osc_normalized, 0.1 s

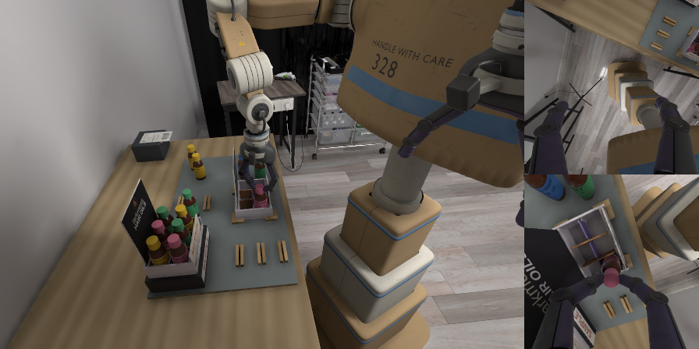R 336 -184 116, 0 0 -100, -66 75 0, 18, tips 0 -18 146, 0 16 146. L 242 192 376, 0 0 -100, 0 -100 0, 126, tips 0 75 146, 0 -74 147. Base. Camera 564 300 591, -34 -70 -63, -88 47 -4

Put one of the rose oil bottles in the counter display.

[0.000, 0.000, 0.000, 0.000, 0.000, 0.000, 0.95, 0.000, 0.000, 0.000, 0.000, 0.000, 0.000, 0.000, 0.000, 0.000, 0.000, 0.000, 0.000, -1.00, 0.000, 0.000, 0.000, 0.000, 0.000, 0.000, 0.000, 0.000, 0.000]
